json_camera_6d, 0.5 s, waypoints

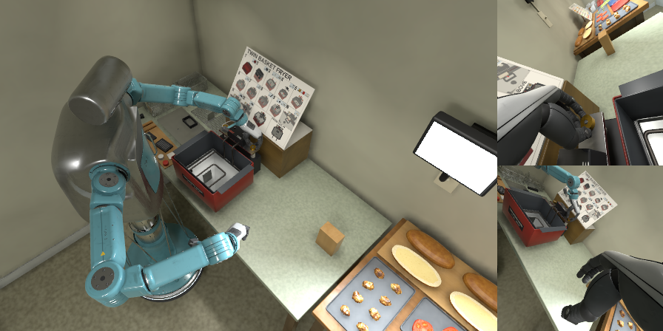R -43 259 1078, 1 62 79, 49 -69 54, 58, tips 15 10 124, 21 84 125, 4 83 125. L 21 -93 1539, 1 62 78, -96 -21 18, 10, tips 15 -32 123, 21 -65 125, 4 -49 124. Base. Camera 2139, -1 -62 -78
{"right": {"position": [-0.043, 0.259, 1.078], "rotation": [-0.873, -0.381, 0.305, 0.488, -0.688, 0.537], "gripper": 0.058, "thumb": [0.015, 0.010, 0.124], "index": [0.021, 0.084, 0.125], "middle": [0.004, 0.083, 0.125]}, "left": {"position": [0.021, -0.093, 1.539], "rotation": [-0.275, 0.753, -0.597, -0.961, -0.212, 0.176], "gripper": 0.010, "thumb": [0.015, -0.032, 0.123], "index": [0.021, -0.065, 0.125], "middle": [0.004, -0.049, 0.124]}, "base": [0.000, 0.000, 0.000]}

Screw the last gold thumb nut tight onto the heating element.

{"right": {"position": [-0.043, 0.260, 1.078], "rotation": [-0.873, -0.381, 0.305, 0.488, -0.688, 0.536], "gripper": 0.059, "thumb": [0.015, 0.010, 0.124], "index": [0.021, 0.083, 0.125], "middle": [0.004, 0.083, 0.125]}, "left": {"position": [0.023, -0.091, 1.537], "rotation": [-0.567, 0.651, -0.505, -0.824, -0.438, 0.360], "gripper": 0.000, "thumb": [0.022, -0.077, 0.096], "index": [0.020, -0.032, 0.108], "middle": [0.005, -0.037, 0.117]}, "base": [0.000, 0.000, 0.000]}
